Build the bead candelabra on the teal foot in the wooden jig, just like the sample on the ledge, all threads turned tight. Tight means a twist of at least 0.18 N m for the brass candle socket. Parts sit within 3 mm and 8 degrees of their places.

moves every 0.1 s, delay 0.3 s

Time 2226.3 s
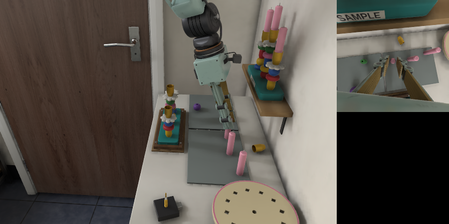C533 R550628436532594489467500406030e453464401

R500481501
R500494500
R500497500
hold
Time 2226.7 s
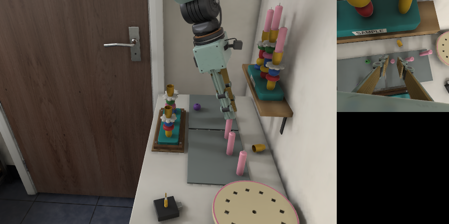C533 R550616436533594489467500406036e449457399

hold
hold
hold
hold
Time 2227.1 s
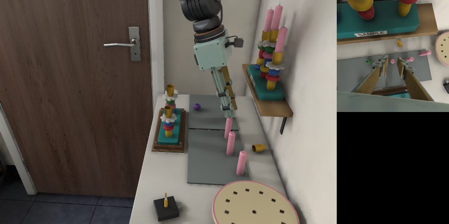C533 R549616436533594489467500406036e449456399

R500515500
R500530500
R501533500
R500522500
R500510500
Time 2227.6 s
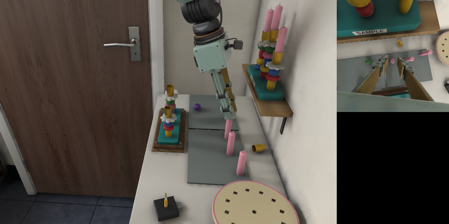C533 R550622436532594489467500406036e451460400

hold
hold
R499499500500500500478
hold
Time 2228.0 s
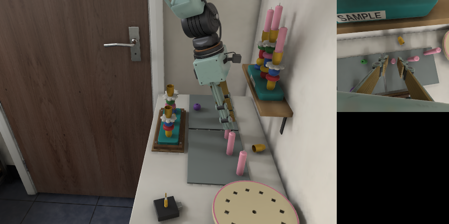C533 R550628436533594489467500406036e453464401

hold
hold
hold
hold
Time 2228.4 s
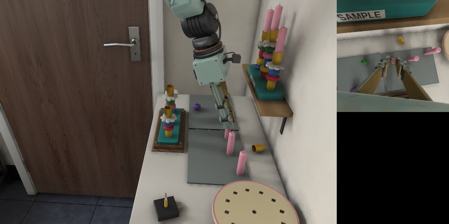C533 R549628436533594488467500406019e453464401

R500500500500500500493
R500500500500500500504
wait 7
R500491500
R500484500
R500490500
R501504500
R501512500
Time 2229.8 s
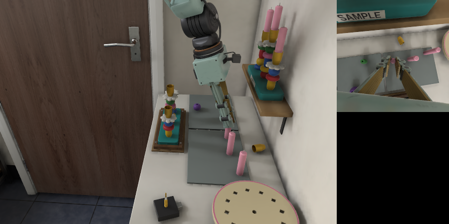C533 R550626436533594489467500406018e451462401

R500510500
R500506500
hold
hold
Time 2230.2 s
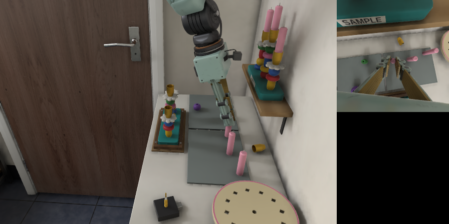C533 R550627436532594488467500406018e453464401

hold
R500501500500500501511
R500500500
hold
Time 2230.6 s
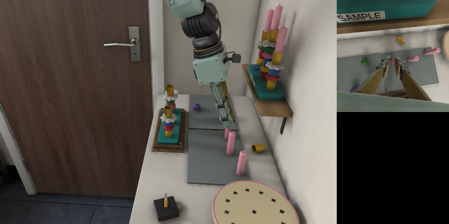C533 R550628436533594489467500406018e453464401

hold
hold
hold
hold
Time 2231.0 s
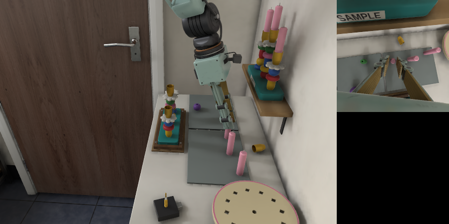C533 R550628436532594489467500406030e453464401

hold
hold
hold
hold
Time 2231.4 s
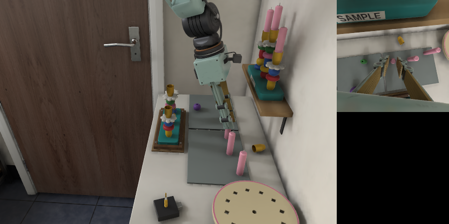C533 R550628436532594489467500406030e453464401

hold
R500483500
R500468500500500500506
R499467500
R500481500
R500493500
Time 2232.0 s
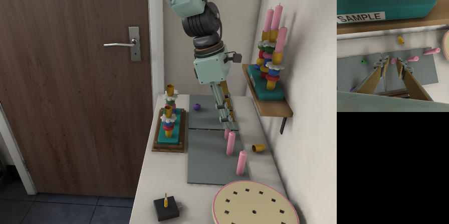C533 R550621436532594489467500406030e451460400

hold
hold
hold
hold
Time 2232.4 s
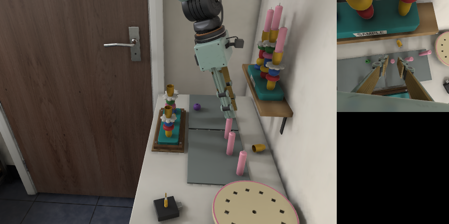C533 R549616436532594489467500406036e449456399

hold
R500515500
R500530500
R501533500
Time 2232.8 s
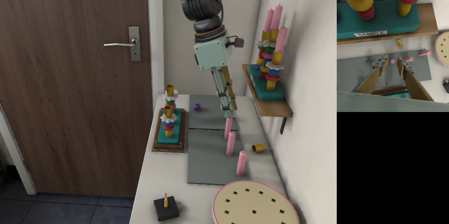C533 R549616436532594489467500406036e449457399

R500522499
R499510500
hold
R500500500
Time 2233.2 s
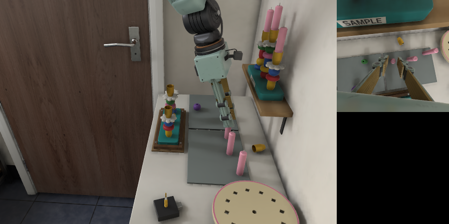C533 R550627436532594488467499406036e453464401

R500499500500500500478
hold
hold
hold
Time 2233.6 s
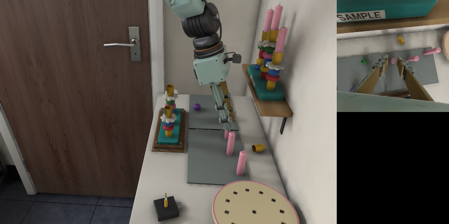C533 R549628436532594488467500406036e453464401

hold
hold
hold
R500500500500500500493
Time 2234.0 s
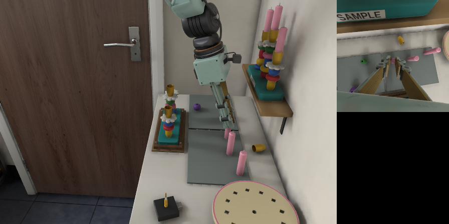C533 R549628436532594488467500406018e453464401

R500500499500500500504
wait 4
R500491501
R500484501
R500490500
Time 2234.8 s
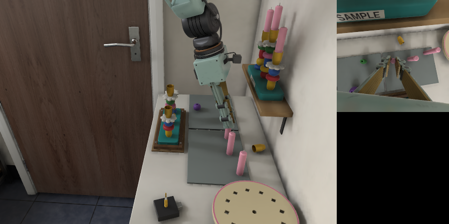C533 R549628436532594488467500406018e453464401

R501504500
R501512500
R500510500500500499500
R500506500
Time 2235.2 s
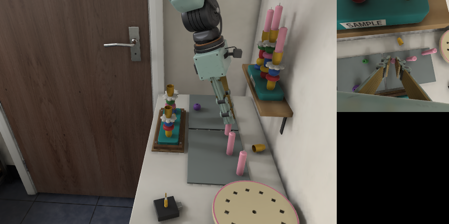C533 R550625436531594488467499406018e452462401

hold
hold
hold
R500501500500500500511
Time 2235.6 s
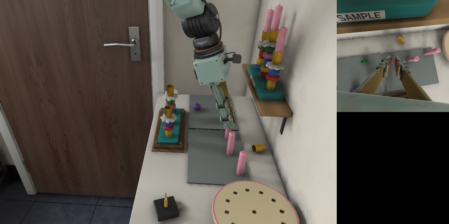C533 R550628436532594488467500406018e453464401

hold
hold
hold
hold
hold
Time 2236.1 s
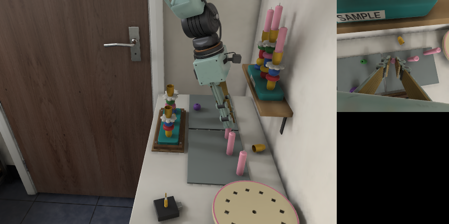C533 R550628436532594488467500406022e453464401

hold
hold
hold
hold
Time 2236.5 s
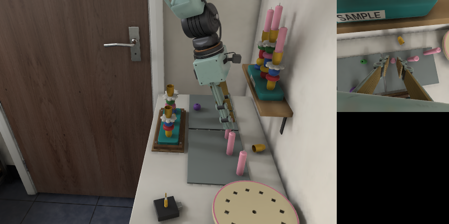C533 R550628436532594488467500406030e453464401

hold
R500483500
R500467500500500500506
R499466500
R500480500
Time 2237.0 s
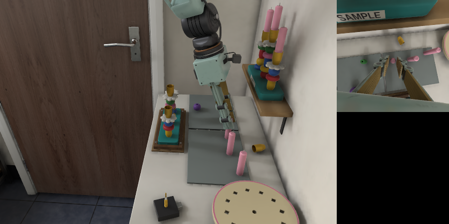C533 R550626436533594488467500406030e452463401

R500493500
hold
hold
hold
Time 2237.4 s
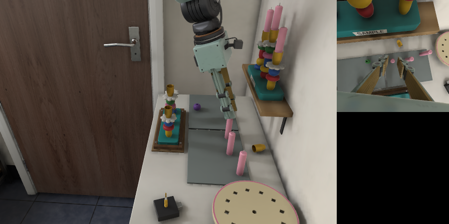C533 R549616436533594489467500406036e449456399

hold
hold
R500516500
R501530500
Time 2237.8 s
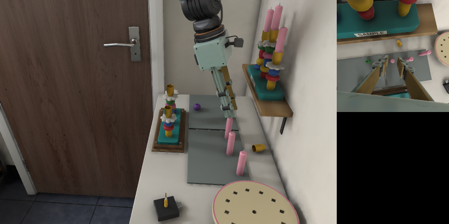C533 R549616436532594488467500406036e449456399

R501533500
R500522499
R500510500
hold
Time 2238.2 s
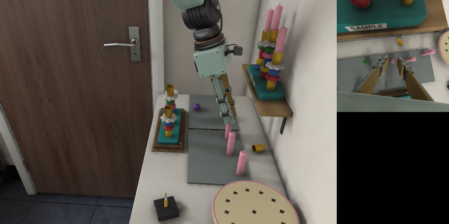C533 R550626436532594488467499406036e452462401

hold
R500499500501500500478
hold
hold
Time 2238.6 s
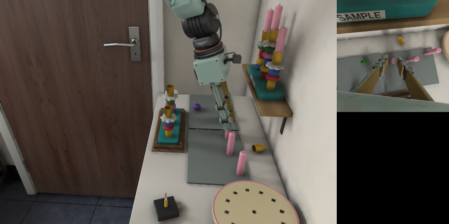C533 R550628436532594488467500406036e453464401

hold
hold
hold
R499500500500500500493
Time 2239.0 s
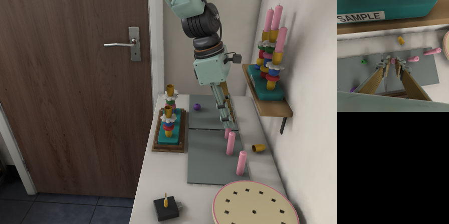C533 R550628436532594489467500406019e453464401

R499500500500500500504
R500500500
hold
hold
hold
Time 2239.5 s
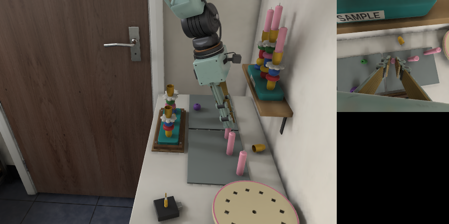C533 R550628436532594489467500406019e453464401

hold
R500491500
R500484500
R499490500
R500504500
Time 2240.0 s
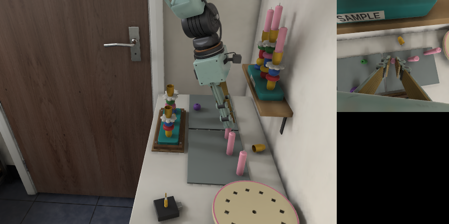C533 R550627436533594489467501406019e452463401

R500512500
R500510500
R500506500
hold
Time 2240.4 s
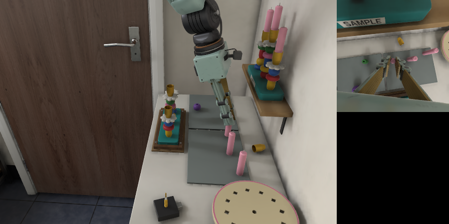C533 R550626436532594489467500406019e452463401

hold
hold
R500501500499500500511
R500500500
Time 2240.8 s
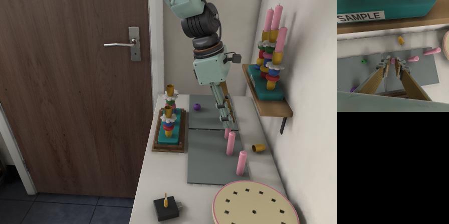C533 R550628436533594489467501406019e453464401

hold
hold
hold
hold
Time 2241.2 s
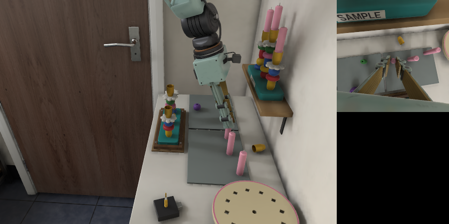C533 R550628436533594488467500406030e453464401

hold
R500483500
R500468500500500500506
R499467500
R500481500
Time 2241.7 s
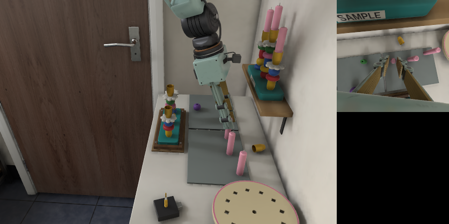C533 R550626436533594488467500406030e452462401

R500493500500501501500
hold
hold
hold
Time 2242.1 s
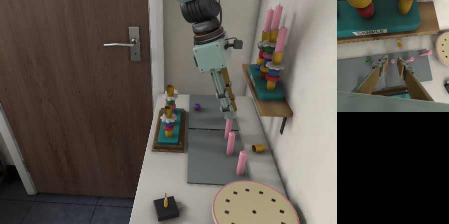C533 R549616436533594488467500406036e449457399

hold
hold
R500515499
R500529499
